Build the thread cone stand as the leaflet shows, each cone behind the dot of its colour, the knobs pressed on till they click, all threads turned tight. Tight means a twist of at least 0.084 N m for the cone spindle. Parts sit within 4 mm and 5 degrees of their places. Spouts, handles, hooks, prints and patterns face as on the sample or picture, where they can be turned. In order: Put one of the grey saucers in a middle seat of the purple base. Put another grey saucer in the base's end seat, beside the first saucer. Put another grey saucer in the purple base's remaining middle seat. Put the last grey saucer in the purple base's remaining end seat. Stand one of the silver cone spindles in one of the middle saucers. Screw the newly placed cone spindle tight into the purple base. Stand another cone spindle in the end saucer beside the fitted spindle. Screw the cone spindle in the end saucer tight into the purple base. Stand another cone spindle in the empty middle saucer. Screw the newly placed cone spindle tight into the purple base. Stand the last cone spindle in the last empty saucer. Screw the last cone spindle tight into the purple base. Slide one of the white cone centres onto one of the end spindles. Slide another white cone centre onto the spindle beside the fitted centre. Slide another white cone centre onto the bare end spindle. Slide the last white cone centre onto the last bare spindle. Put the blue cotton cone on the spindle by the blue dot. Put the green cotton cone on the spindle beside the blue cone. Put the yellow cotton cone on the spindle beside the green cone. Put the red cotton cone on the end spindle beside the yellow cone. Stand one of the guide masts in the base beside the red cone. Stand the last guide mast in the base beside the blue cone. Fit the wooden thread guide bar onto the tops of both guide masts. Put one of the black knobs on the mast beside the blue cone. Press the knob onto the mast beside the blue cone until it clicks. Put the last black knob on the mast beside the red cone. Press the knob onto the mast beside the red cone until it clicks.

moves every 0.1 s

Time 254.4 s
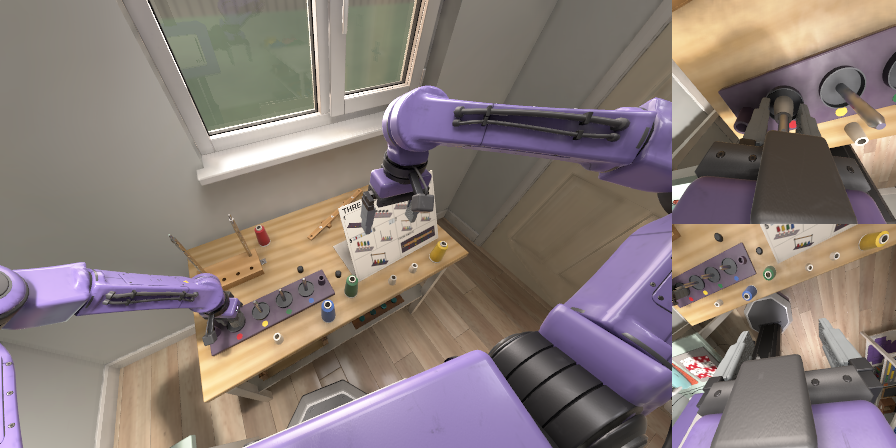C550 R529596326500600500595500531094e605540290 L420692305500600500600500496040e396565268

hold
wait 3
L500494500
L500487500
L500473500
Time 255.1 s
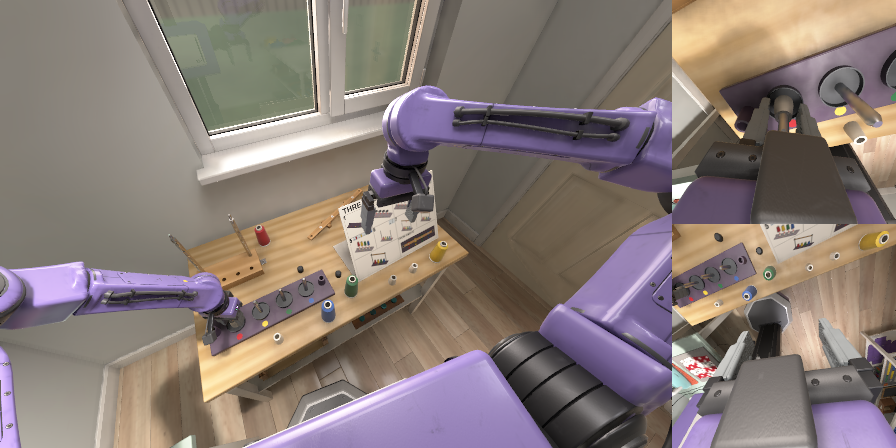C550 R529596326500600500595500531094e605540290 L420690305500600500600500497040e396564268

L500462499e494473485
L502452499e492469480
L507450497500499500500
L522457493500497500500
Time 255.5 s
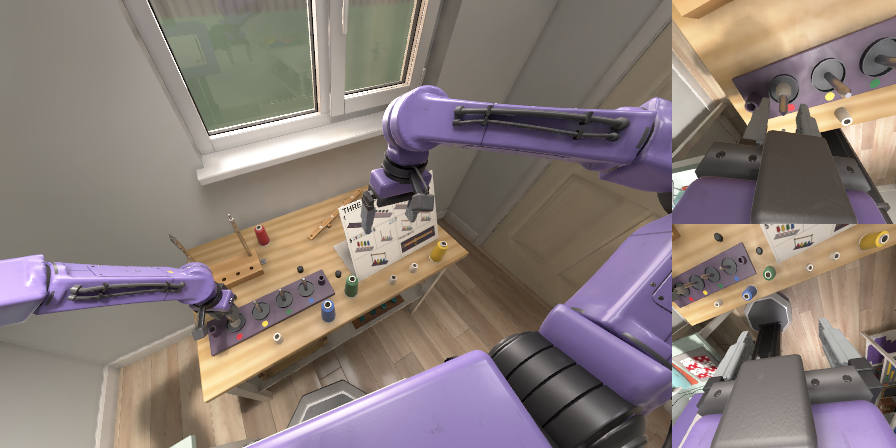C550 R529596326500600500595500531094e605540290 L420676305500600500600500497040e393554262

L538468488500495500500
L546481485499494500500e526477508
L544489486499494500506e527483511
L533495489499495500500e520490509
